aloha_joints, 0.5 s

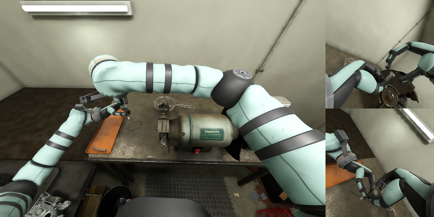R joints 104 12 -67 87 94 -107 111, 426 171 261, 4 -1 -100, 95 32 3, 28, tips 13 19 104, 18 60 106, 3 59 105. L joints 20 46 -9 99 150 -69 39, 430 173 218, -42 -91 4, -91 42 1, 3, tips 12 -31 104, 17 -46 106, 3 -47 105. Torso joints 323. Base. Head 2 40. Camera 103 5 550, 73 2 -68, 3 -100 0
[0.355, 0.794, -0.157, 1.734, 2.619, -1.207, 0.673, 0.04, 0.012, -0.031, 0.104, 0.017, -0.046, 0.106, 0.003, -0.047, 0.105, 1.811, 0.205, -1.161, 1.512, 1.639, -1.867, 1.931, 0.35, 0.013, 0.019, 0.104, 0.018, 0.060, 0.106, 0.003, 0.059, 0.105, 0.323, 0.000, 0.000, 0.000, 0.031, 0.699]

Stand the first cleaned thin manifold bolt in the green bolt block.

[0.355, 0.794, -0.157, 1.734, 2.619, -1.207, 0.673, 0.00, 0.013, -0.045, 0.099, 0.017, -0.036, 0.102, 0.003, -0.041, 0.103, 1.804, 0.203, -1.172, 1.519, 1.624, -1.863, 1.942, 0.35, 0.013, 0.019, 0.104, 0.018, 0.060, 0.106, 0.003, 0.059, 0.105, 0.323, 0.000, 0.000, 0.000, 0.030, 0.699]
